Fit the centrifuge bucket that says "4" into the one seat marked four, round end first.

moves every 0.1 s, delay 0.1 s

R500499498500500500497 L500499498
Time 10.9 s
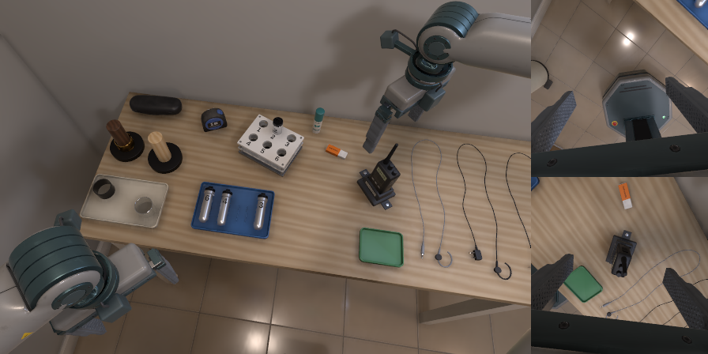C563 R567663359500600500580500559128e629575303 L443662271500600500581500559128e384612212

R504501491500501502500
R509504480501502505495
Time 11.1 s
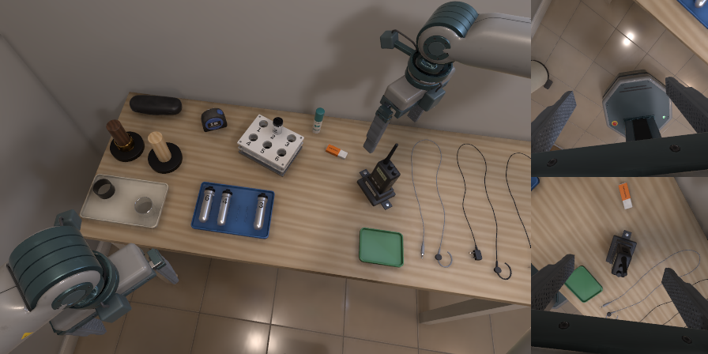C563 R567663359500600500581500559125e629576303 L442662271500600500581500559128e384612212

R513506473501503507500e540529484
R513506471501503508500e541537484
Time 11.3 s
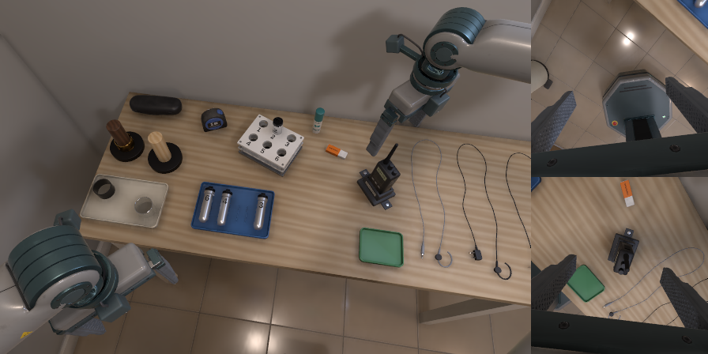C563 R569664354495600501582503558120e637580300 L442662271500600500581500559128e384612212

R512506473500503507500e537539485
R509506474500503506500e532537485 L499500499
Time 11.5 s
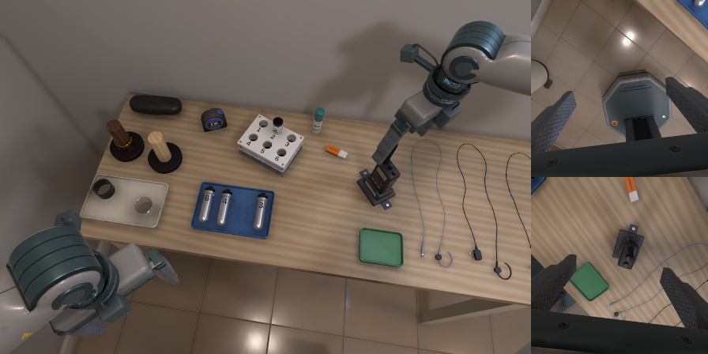C563 R571665350491600501582507556120e644587297 L443662271500600500581500559128e384612212

R508507474500503506493e528530483
R507507473500503507500e524515478
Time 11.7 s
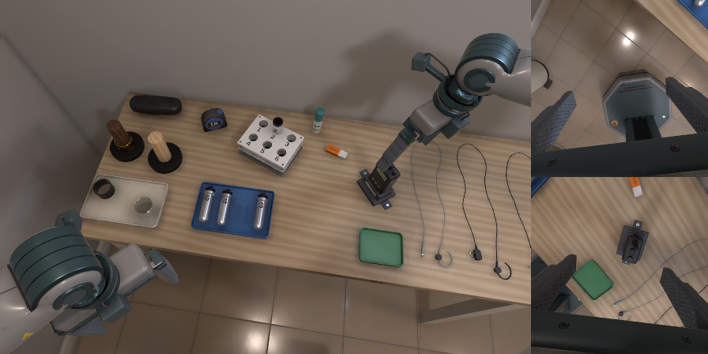C563 R573667346487599502583510555113e650594293 L443662271500600500581500559128e384612212

R506508471500503508500e520498473
R506509470499504508500e515483470
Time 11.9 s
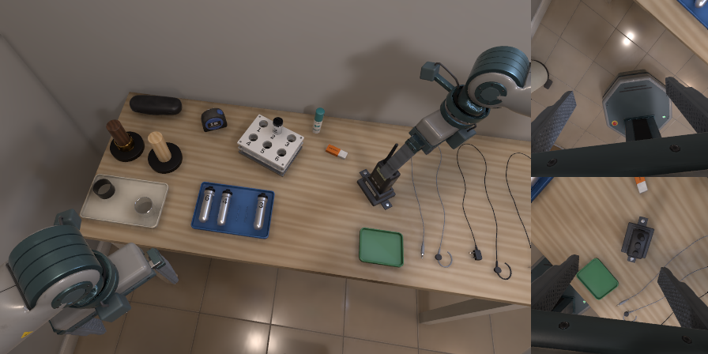C563 R574668342482598502583514553113e654594289 L442662271500600500581500559128e384612212

R506509469499505508500e511476469
R502513466499506510488e510476468
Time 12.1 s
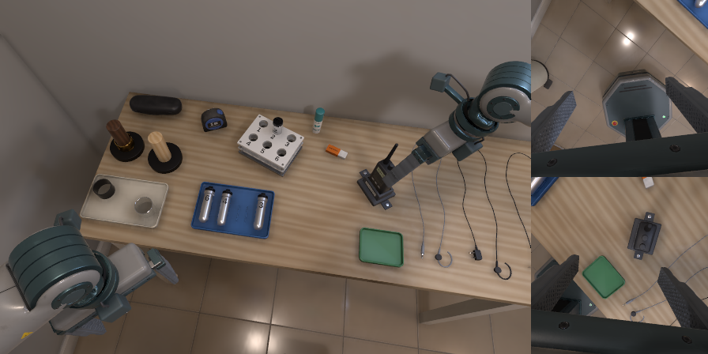C563 R575670336477597502584519551113e656590283 L443662271500600500581500559128e384612212

R493518459498509513500
R478523459497511515487
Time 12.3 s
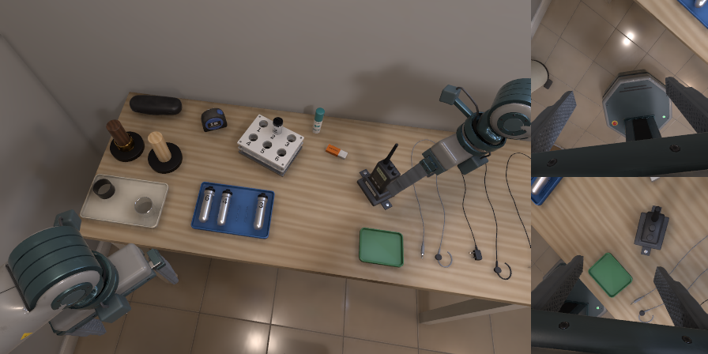C563 R574673330471596503585525547101e658586277 L442662271500600500581500559128e384612212

R461525466496512514500
R448524481494511510490
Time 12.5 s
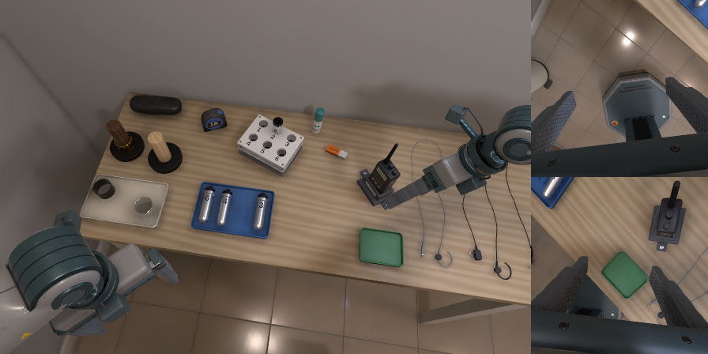C563 R569677324462593503585533540088e660586275 L443662271500600500581500559128e384612212

R440521494493509506500
R444516502494507503491
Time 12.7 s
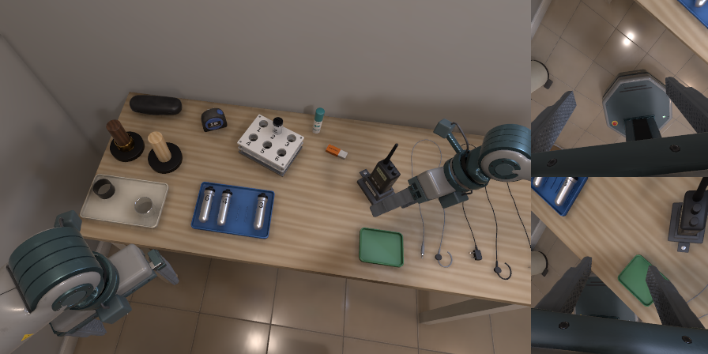C563 R559682322459591502586538533078e658593283 L443662271500600500581500559128e384612212

R459509504496505501500
R473504503497503500500
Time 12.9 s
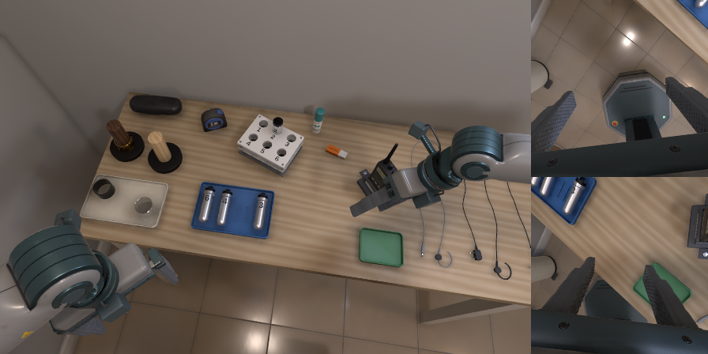C563 R550684323458591500587540529069e655604291 L442662271500600500581500559128e384612212

R481501503498502500500
R484502503498502500500
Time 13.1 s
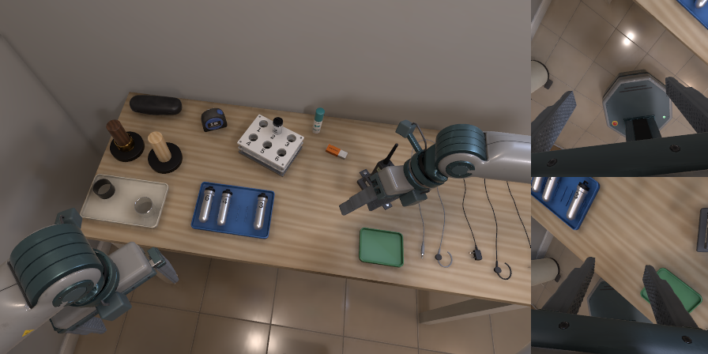C563 R547684324459591499587540527069e654614295 L443662271500600500581500559128e384612212

R484503504498502499500e482603520
R484504504498502499500e474598519
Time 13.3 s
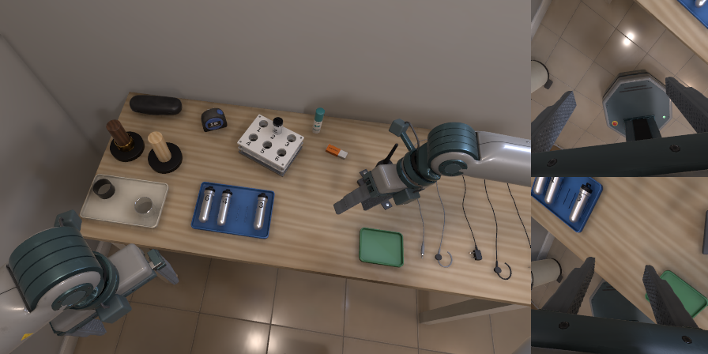C563 R544685324459591498588540526069e652629298 L443662271500600500581500559128e384612212

R481504505498502499492e464584521
R473504507497503498500e452571526
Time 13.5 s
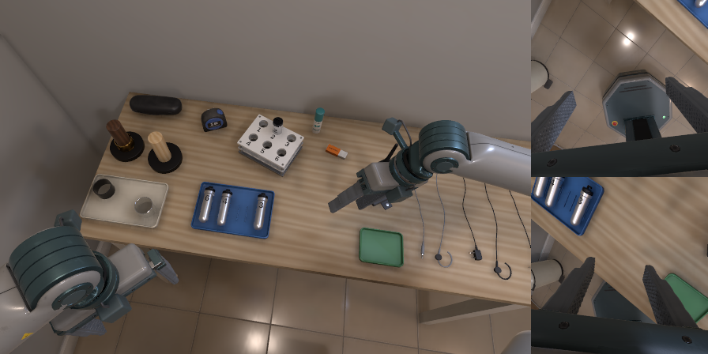C563 R541686326459591498588540524061e647644301 L443662271500600500581500559128e384612212

R464505509496503497500e440561532
R455506513494503495491
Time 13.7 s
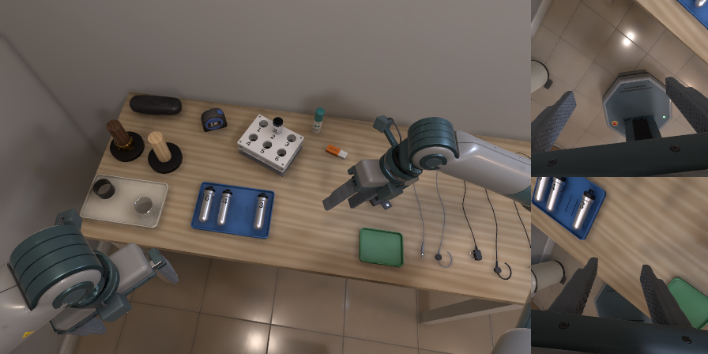C563 R536687327460592496589540521061e638655306 L443662271500600500581500559128e384612212

R448507517493503494500e423534539
R443508519491504492491e421516540
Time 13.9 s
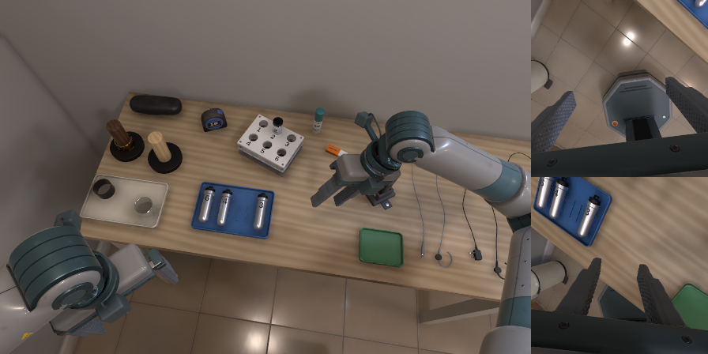C563 R527688330463593492591537518052e625663312 L442662271500600500581500559128e384612212

R441508519491504491500e424499538
R441509520490504490496e426489535
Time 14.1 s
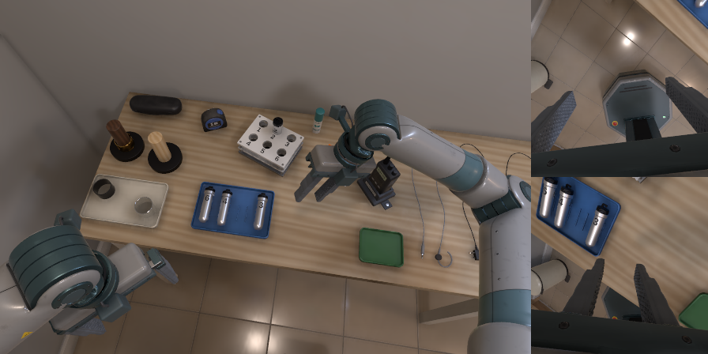C563 R517690334468594487593533514043e611663319 L442662271500600500581500559128e384612212

R442509520489504490500e427481531
R442510520488505489500e426475528
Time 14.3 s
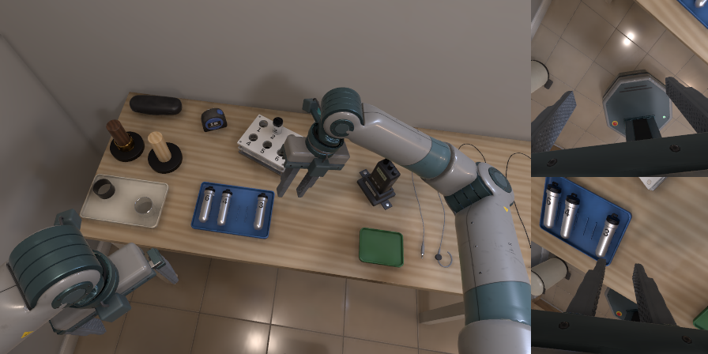C563 R507692337474595481595528510039e599661325 L442662271500600500581500559128e384612212

R443512519487506487500e422473523
R444515517486507487500e418475517
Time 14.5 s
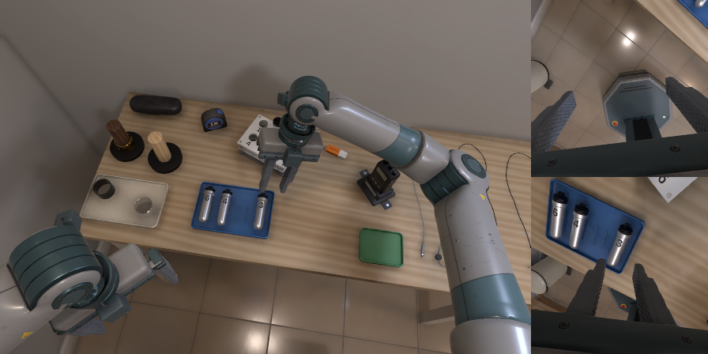C563 R497694341481595474598521505039e585656329 L443662271500600500581500559128e384612212

R447519513485508487500e416484508
R452523508486508488500e421486502
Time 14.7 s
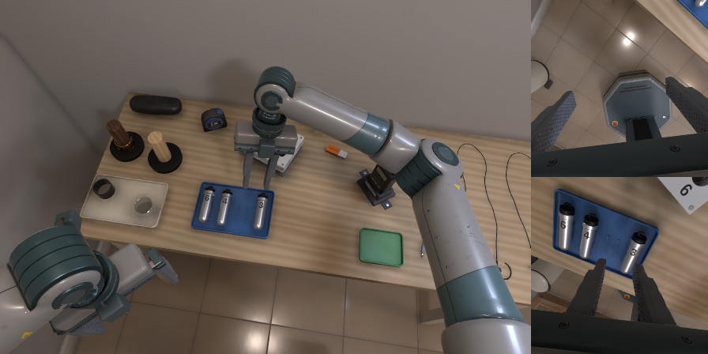C563 R487697344488593466599513499039e571652331 L442662271500600500581500559128e384612212

R458527502487509489500e430491496
R466528499490509492500
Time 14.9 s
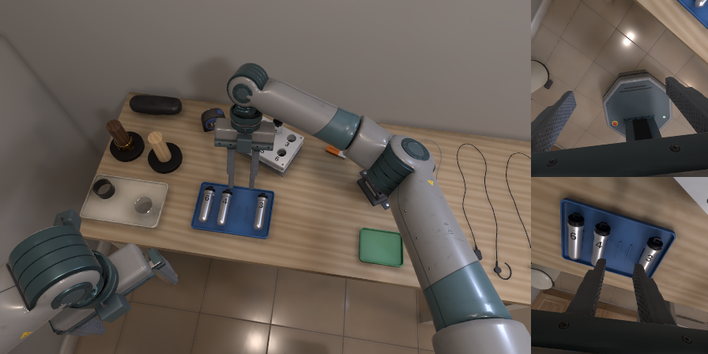C563 R479701344493591458600505494039e558650331 L442662271500600500581500559128e384612212

R475526498493508495500
R484520498495506498500
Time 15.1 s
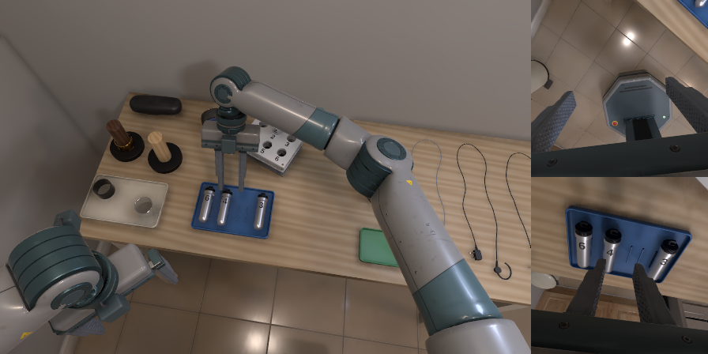C563 R474706344495588454599500489039e550650329 L442662271500600500581500559128e384612212

R492512498
hold
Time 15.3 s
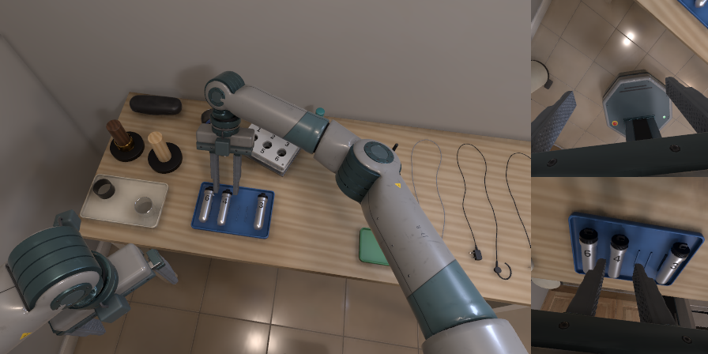C563 R472709344494587452599499486039e547651328 L442662271500600500581500559128e384612212

hold
hold
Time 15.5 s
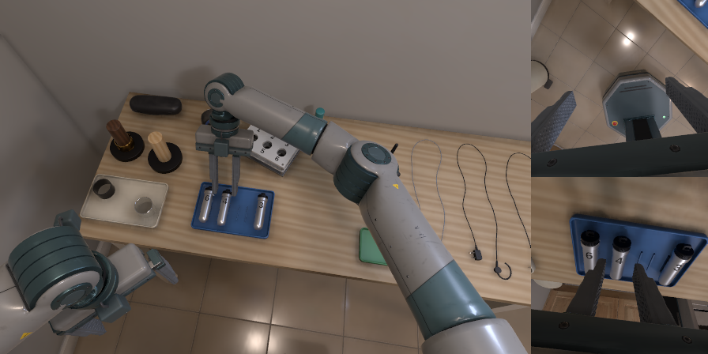C563 R472709344494587452599499486039e547652328 L442662271500600500581500559128e384612212

hold
hold
R501499498
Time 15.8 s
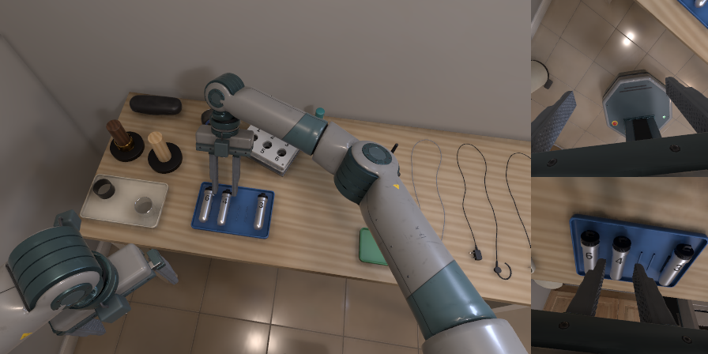C563 R472709344494587452599500486039e547652328 L442662271500600500581500559128e384612212

hold
hold
R501498498
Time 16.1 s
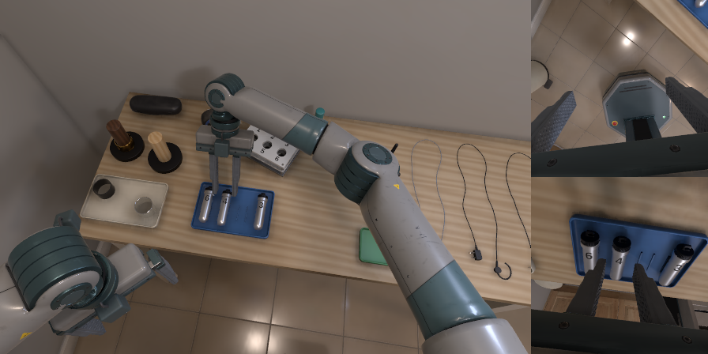C563 R472709344493587452599500486039e548652328 L442662271500600500581500559128e384612212

hold
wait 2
R500510499
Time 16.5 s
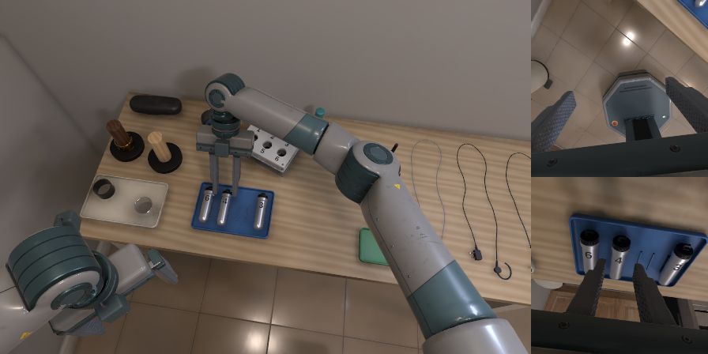C563 R472709344493587452599500486039e548652328 L442662271500600500581500559128e384612212

R500521500501501501500
R500527500
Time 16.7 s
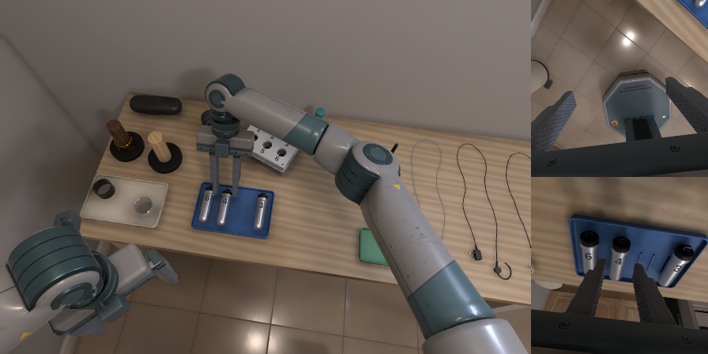C563 R472712344493587452599500486039e547653328 L442662271500600500581500559128e384612212

R500525500
R500519500500500500500
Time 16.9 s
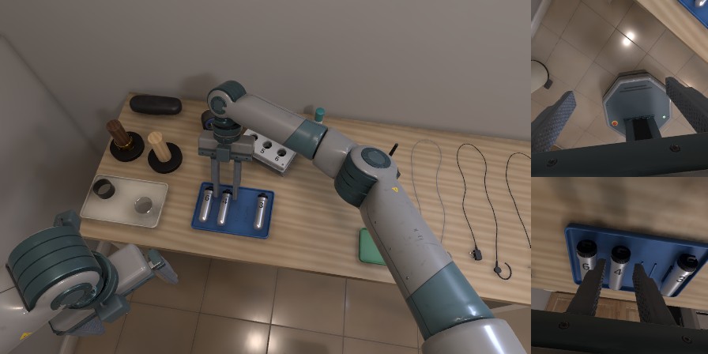C563 R472717344492588452599500485039e547656327 L442662271500600500581500559128e384612212

R500514499
hold
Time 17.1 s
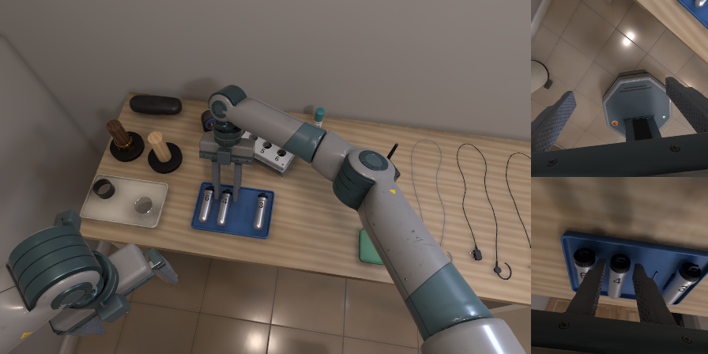C563 R472720344493587452599500485039e546657327 L442662271500600500581500559128e384612212

R500502498
hold
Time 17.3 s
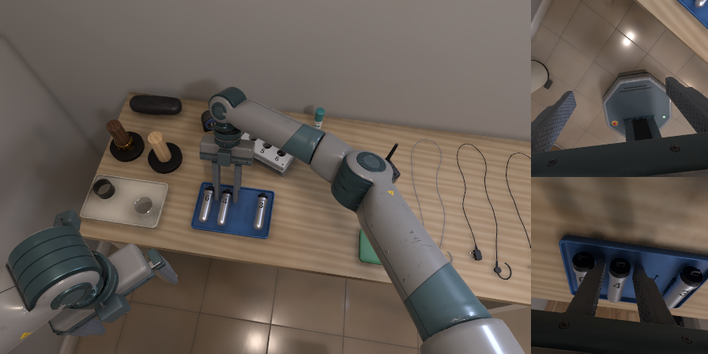C563 R472720344493587452599500485039e546657326 L442662271500600500581500559128e384612212

R501499498500500500461
hold
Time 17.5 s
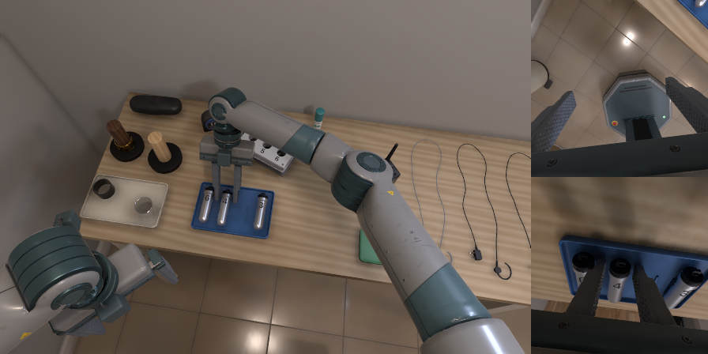C563 R472721344493587452599500485028e546657326 L442662271500600500581500559128e384612212

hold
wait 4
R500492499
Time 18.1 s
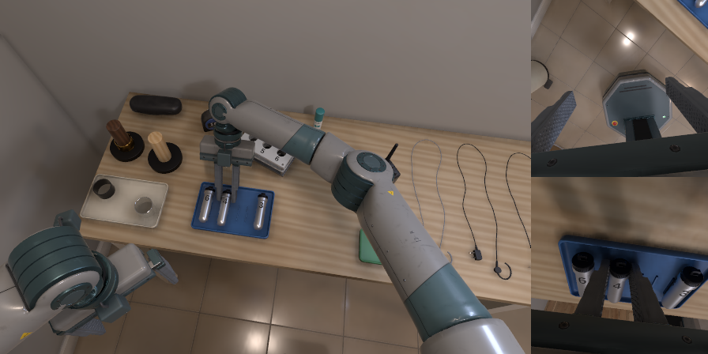C563 R472721344493587452599500485028e546657326 L442662271500600500581500559128e384612212

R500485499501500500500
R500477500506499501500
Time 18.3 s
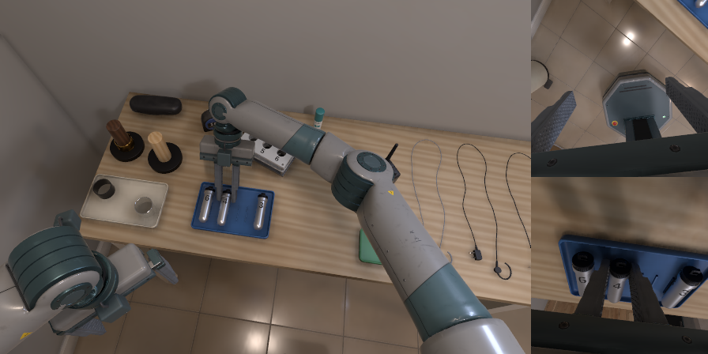C563 R472719344493588452599500485028e547657327 L442662271500600500581500559128e384612212

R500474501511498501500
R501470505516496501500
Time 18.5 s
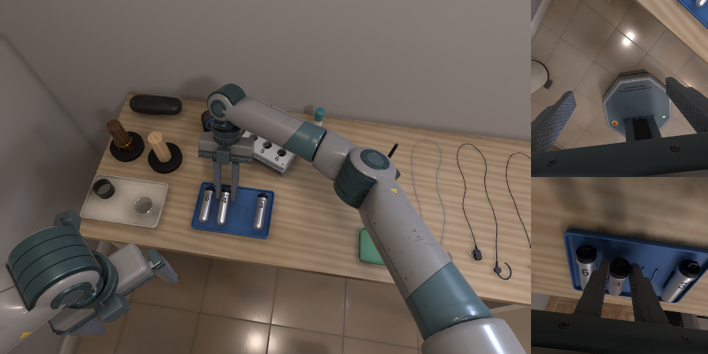C563 R472715344493590457599502486029e550655328 L442662271500600500581500559128e384612212

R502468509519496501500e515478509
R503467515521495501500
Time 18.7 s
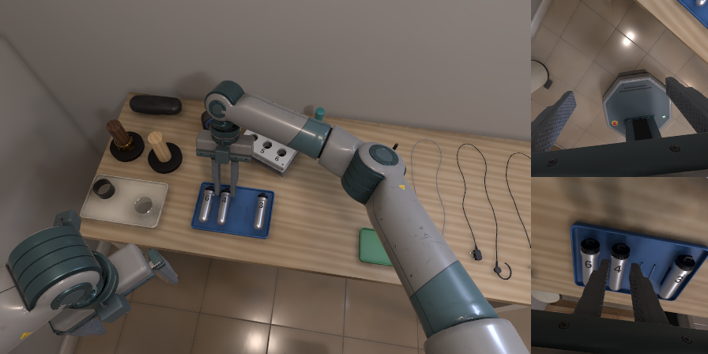C563 R472710346493594467599503489005e553652329 L442662271500600500581500559128e384612212

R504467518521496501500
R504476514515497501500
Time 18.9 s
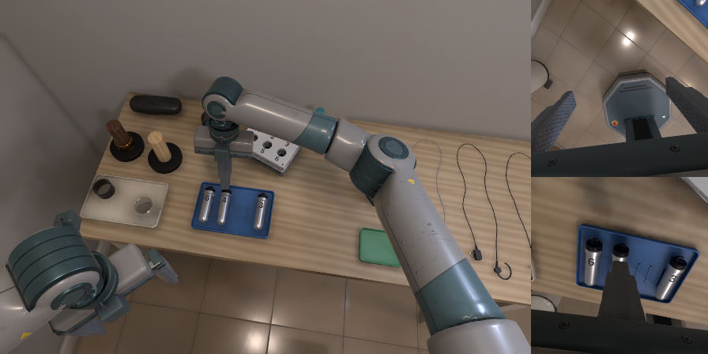C563 R472704349493598479600505492000e556647331 L442662271500600500581500559128e384612212

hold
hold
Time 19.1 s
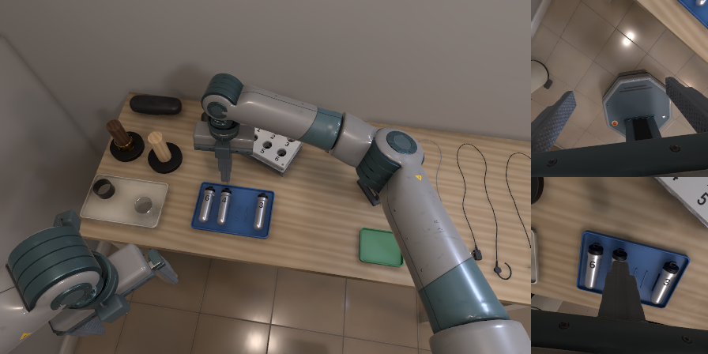C563 R473701351493599486600507494000e557645332 L442662271500600500581500559128e384612212

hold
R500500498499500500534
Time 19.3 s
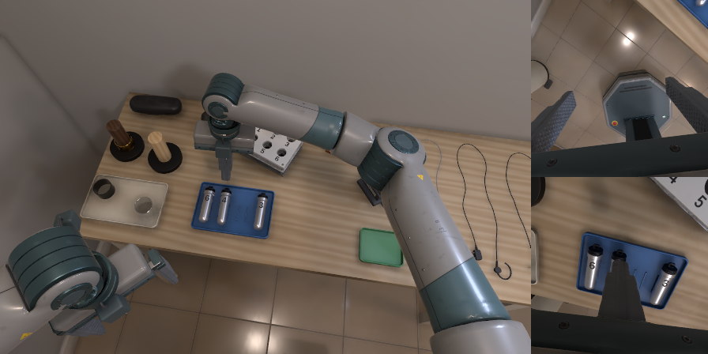C563 R473701351493599486600507494000e558645332 L442662271500600500581500559128e384612212

R499505495496500500500
R498512492492501499500
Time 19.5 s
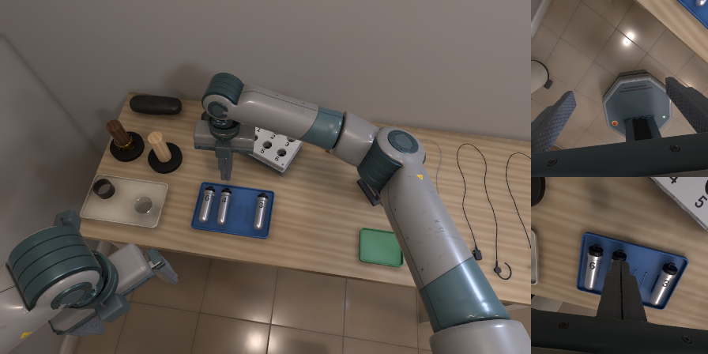C563 R473701351493599485600506494031e557646332 L442662271500600500581500559128e384612212

R497518488487502499500
R496521487483502499500
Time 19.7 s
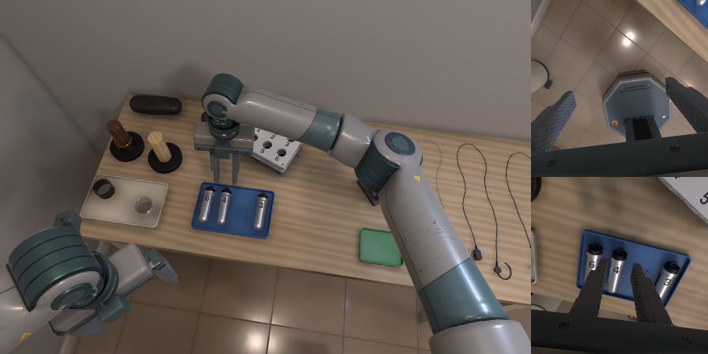C563 R472705349493597478600505493034e555648331 L442662271500600500581500559128e384612212

R497519487481502499500
R498516488481502498500
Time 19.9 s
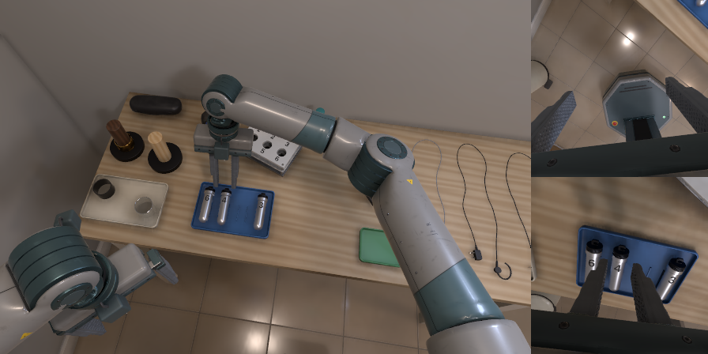C563 R472708347494594467600503491034e551650330 L442662271500600500581500559128e384612212

R499510491484502498500
R500506494488501499500
